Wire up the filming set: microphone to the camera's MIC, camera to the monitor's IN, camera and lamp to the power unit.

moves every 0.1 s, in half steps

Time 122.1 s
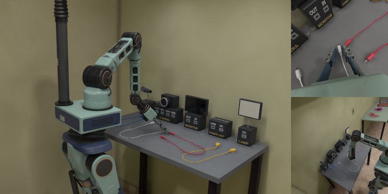C514 R534663714568572514520500402021e480527689

hold
hold
hold
R503486499
R507464497
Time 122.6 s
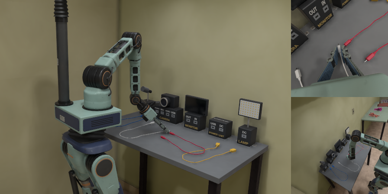C514 R534662714568572514520500402012e480526689

R520444487498496506500
R539436473497490515500
R556442463495484523500
R565458456492478526500
R572470452491476525500
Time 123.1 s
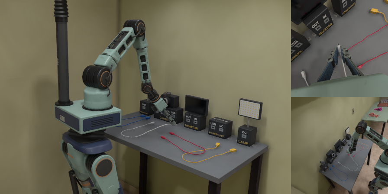C514 R545648706555581518531499405012e485509672

R580480447494476520500
R588486443496478514500
R591494442497478508500
R589500448499478502500
R591504452503478495500
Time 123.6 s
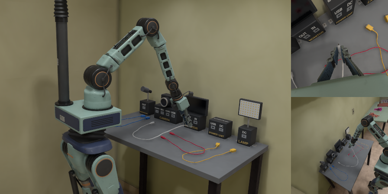C514 R569645692541588524551499414012e503508650

R595506455509476489500
R596508460513476484500
R592510470518476480500
R585512484522476478500
R581510493520480480500
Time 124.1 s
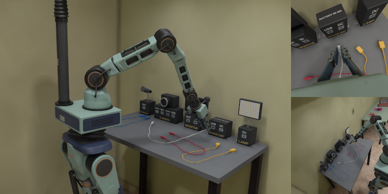C514 R594648682546578542569499428012e522524614

R572512504515488484500
R552512515508494491500
R530512520505498496500
R516506515
hold
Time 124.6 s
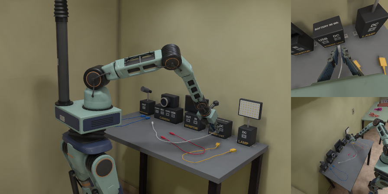C514 R606650684548571551573499432012e528539604

R499502504
hold
hold
hold
R509500508
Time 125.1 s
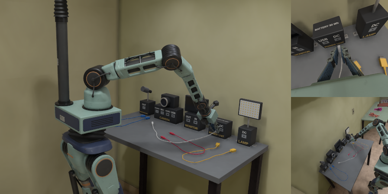C514 R607650685548571551573499432012e528539605

R518502517498498499500
R518502517
R512500510
R508498510
R509500511
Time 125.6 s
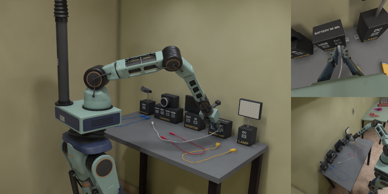C514 R610650688548571551574498432012e529541609

R513500513
R515500517
R519498522
R522498524
R521498523
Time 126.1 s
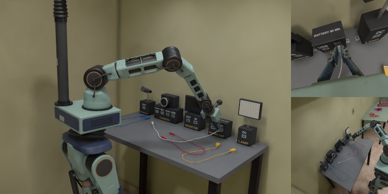C514 R612651690547573550574499433012e530542613

R517498518
R511498512
R506498506
R502498504
R499498502
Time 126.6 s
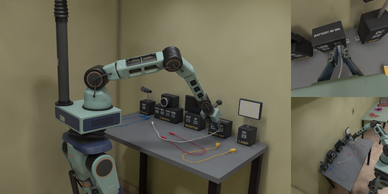C514 R612651690548572550574498432012e530542612

hold
hold
R500498500503500499528
hold
R500498500
hold
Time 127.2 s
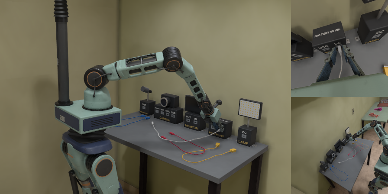C514 R612650690548571551573499432032e530542611

hold
hold
R498496499
R491484489
R480468475500498500500
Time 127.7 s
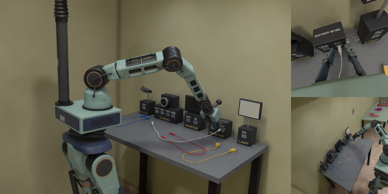C514 R611649689548571551573499432040e529541610

R472454455499492502500
R467450438499484502500
R472468426499476502500
R482492421498468503500e480532396
R493518426498466503500
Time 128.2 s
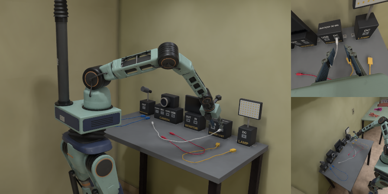C514 R604640673539573557584498445040e523537588

R500536435497466501500
R501544451497472501500
R500542467499480502500
R499534483499490502500
R500524493
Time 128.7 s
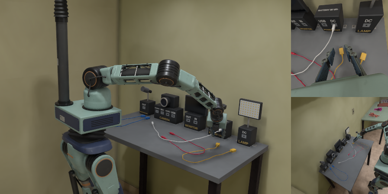C514 R604650661524574563594499465040e523553577

R498514499500500500500
R500506500
hold
hold
R502510504500504500500
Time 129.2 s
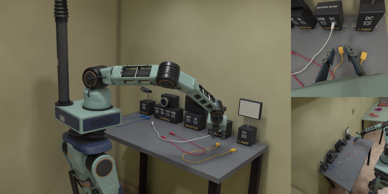C514 R604652660524574563594499465040e523555577

R504522508500508500500
R503538509500508500500
R504544508500508500500
R502538504
R501524503
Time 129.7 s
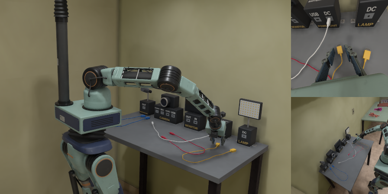C514 R605661662528574561591499460040e525560580

R500512500
R500506500
hold
hold
R500500500498500499460
hold
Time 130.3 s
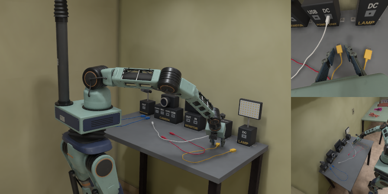C514 R605663662528574561591498460039e525561580

R500502500500500500500
hold
R500500500
hold
R500496500
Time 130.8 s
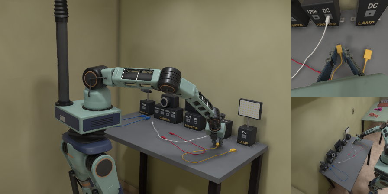C514 R605663662528574561591498460020e525561580

R498478503
R495456508
R480438520500504500500
R464432536500508500500
R450444551500512500500
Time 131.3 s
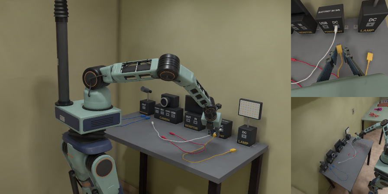C514 R600649668531574559589498455020e523547581

R442462560502514501500
R436476568502514501500
R436486568499512502500
R436496572499512502500
R439502575499512502500
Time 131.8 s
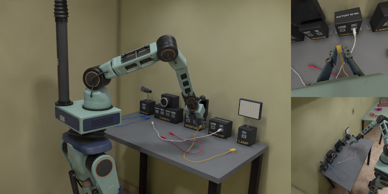C514 R582645687538574555583499444020e522529597

R443506575500514500500
R447510580500514500500
R458516582500516500500
R469520583499516502500
R488520573499512502500
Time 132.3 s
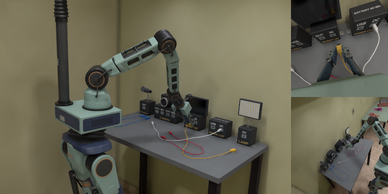C514 R571648709545574550575499433020e521523626

R504516560
R511512538
R512508522
R508502510501500498500
R503500502
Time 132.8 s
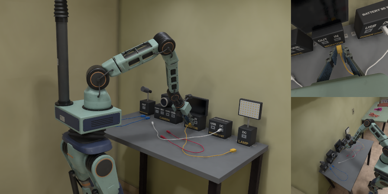C514 R573650717546574549574499432020e521526637

hold
hold
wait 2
R508500510
R517500518e501510513
R517502518e501510513
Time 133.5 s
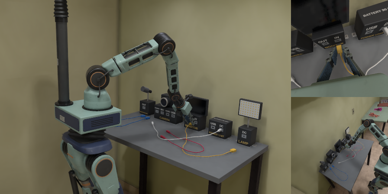C514 R575651718546574549574499432020e521528638

R513500513e501506510
R511498509e499504509
R511500509e499504509
R513500513e500506512
R517500518e499506516
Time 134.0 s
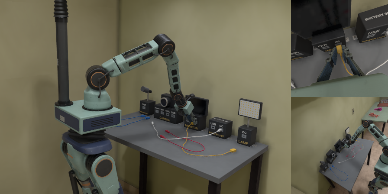C514 R577650721546574549574499432020e521529641

R521500523e498508518
R522500524e499510516
R520500520e502512511
Re504512505
R515500514
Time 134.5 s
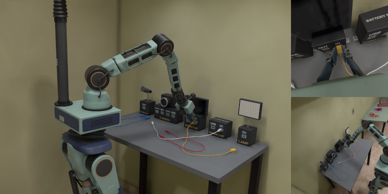C514 R579650722545575549574500432020e520529643

R507500507
R504500505
R502500501
hold
hold
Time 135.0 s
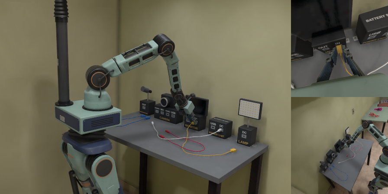C514 R579651722546574549574499432020e521529642

R501500503501500498512
hold
hold
hold
R498498496
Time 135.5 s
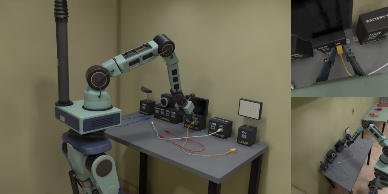C514 R579650723546574549574499432032e521529642

R487484491
R471466486500498500500
R446452491500490500500
R425452501500480500500
R417464517499472502500
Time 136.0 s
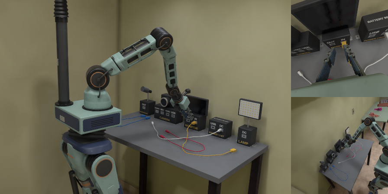C514 R568642721543573553578499438032e517520636

R414476529499466502500
R411488540499464502500
R412494547499464502500
R411502552499466502500
R410508556500466500500
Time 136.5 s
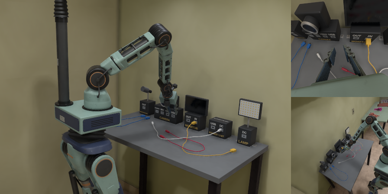C514 R543638731524575562594499466032e516517635

R413516555500466500500
R419520554499464502500
R428528548499464502500
R435532544500466500500
R446538534500472500500
